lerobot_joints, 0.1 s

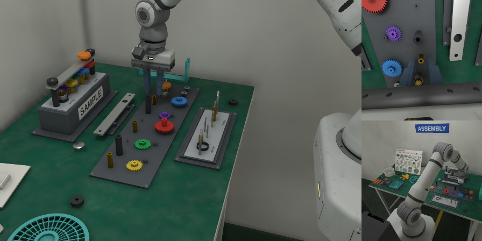R joints 21 46 92 0 42 71, 609 -214 49, 0 0 -100, 100 -3 0, 24. Torso joints 511. Base. Camera 307 709 568, 19 -82 -54, -97 -25 3
{"j1.pos": 21.2, "j2.pos": 46.3, "j3.pos": 92.2, "j4.pos": -0.3, "j5.pos": 41.5, "j6.pos": 70.6, "grip.pos": 22, "t1.pos": 510.7, "forward.pos": 0.0, "left.pos": 0.0, "turn_left.pos": 0.0}

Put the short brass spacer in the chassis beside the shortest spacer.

{"j1.pos": 21.2, "j2.pos": 46.7, "j3.pos": 92.4, "j4.pos": -0.4, "j5.pos": 40.9, "j6.pos": 70.6, "grip.pos": 21, "t1.pos": 510.7, "forward.pos": 0.1, "left.pos": 0.0, "turn_left.pos": 0.0}
